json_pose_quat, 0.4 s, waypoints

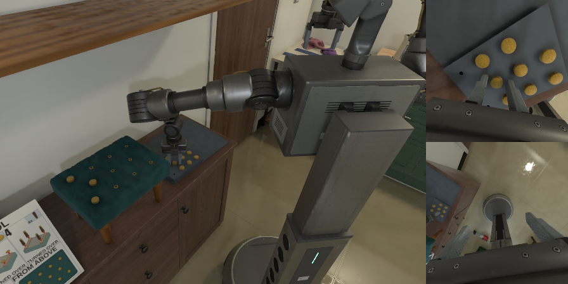R 380 -70 581, 0 0 -100, 0 -100 0, 110. L 322 518 39, 0 0 -100, -1 -100 0, 37. Base. Camera -652 525 970, 76 -14 -64, -14 -99 6
{"right": {"position": [0.380, -0.070, 0.581], "rotation": [0.000, -1.000, 0.000, 0.000], "gripper": 0.110}, "left": {"position": [0.322, 0.518, 0.039], "rotation": [0.001, 1.000, -0.007, 0.001], "gripper": 0.037}, "base": [0.000, 0.000, 0.000]}

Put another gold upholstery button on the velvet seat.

{"right": {"position": [0.381, -0.070, 0.581]}, "left": {"gripper": 0.000}, "base": [0.000, 0.000, 0.001]}
